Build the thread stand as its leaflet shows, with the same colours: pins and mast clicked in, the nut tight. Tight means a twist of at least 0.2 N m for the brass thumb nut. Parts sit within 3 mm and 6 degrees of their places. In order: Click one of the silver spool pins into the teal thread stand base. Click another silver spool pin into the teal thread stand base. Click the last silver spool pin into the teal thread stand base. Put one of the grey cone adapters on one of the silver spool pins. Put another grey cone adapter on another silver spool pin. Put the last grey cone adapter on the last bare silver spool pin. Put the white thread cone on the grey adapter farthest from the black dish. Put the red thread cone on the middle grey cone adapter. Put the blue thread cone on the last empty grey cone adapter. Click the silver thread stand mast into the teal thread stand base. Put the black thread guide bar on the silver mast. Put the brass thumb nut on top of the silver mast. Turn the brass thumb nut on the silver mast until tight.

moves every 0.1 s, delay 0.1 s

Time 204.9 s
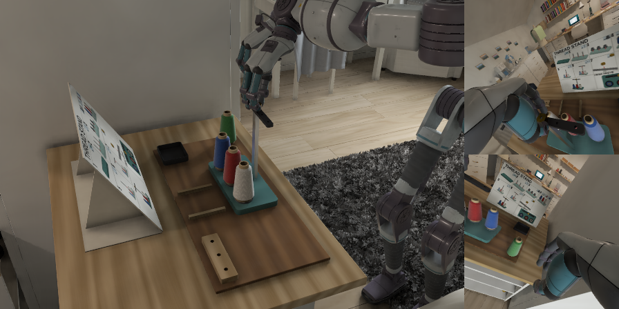C533 R524655612501600500402501480031t522532653i533584655m509584654e586548714 L517638521492599488552514584016t522459652i534423654m509422653e602571459

L501500500500513500500i498511497
L501500500500517500500e513493483
L501501500501518500500t500480493
L500501500501518500500
L500501500501519500500e514495481
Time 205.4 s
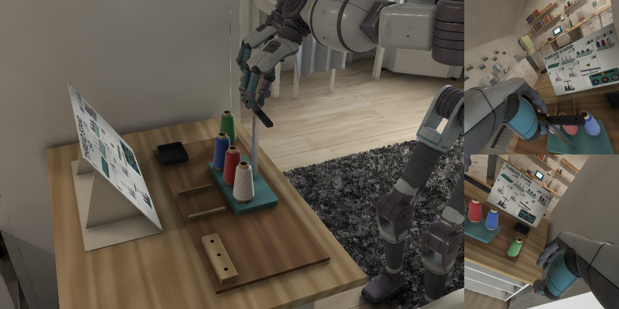C533 R524655612500600500402500480031t522532653i533584655m509584654e586548714 L518638521490599489569514571015t526459652i534422655m509424654e607569453

L500501501500519500500t495480493i498513496m500508497
L500501501500519500500
L500501501501519500500t492480493m500507497
L501501500501519500500e517498482
L501501500501519500500
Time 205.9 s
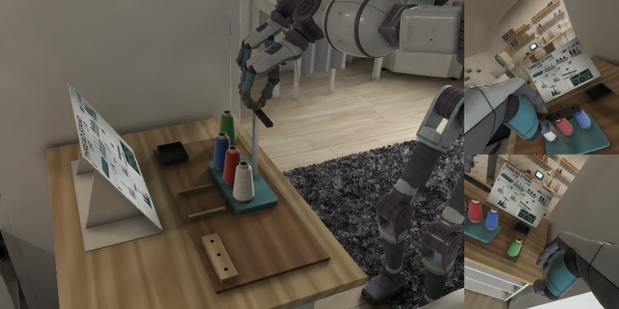C533 R524655612501600500402501480031t522532653i533584655m509584654e586548714 L518638521488599493588514545015t528459652i533422655m508425653e614567444

L500500500500519500500t490481493
L500500500500518500500
L500500500501518501500e516497486
L500500500501519501500
L500500501501519500500t491482493
